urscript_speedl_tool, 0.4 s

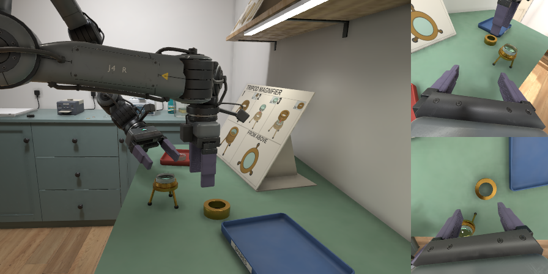R -4 227 603, 0 100 0, 31 0 -95, 80. L -117 253 779, 65 48 -59, -67 0 -75, 90. Base. Camera 317, 1 23 97, 100 -2 0

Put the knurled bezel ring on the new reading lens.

speedl(in_tool([0.059, 0.046, 0.042, 0.00, 0.00, 0.00]), a=5) # right
rq_move(38) # right
speedl(in_tool([0.035, 0.173, 0.101, 0.00, 0.22, 0.01]), a=5) # left
rq_move(12) # left
set_base([0.000, 0.000, 0.000])
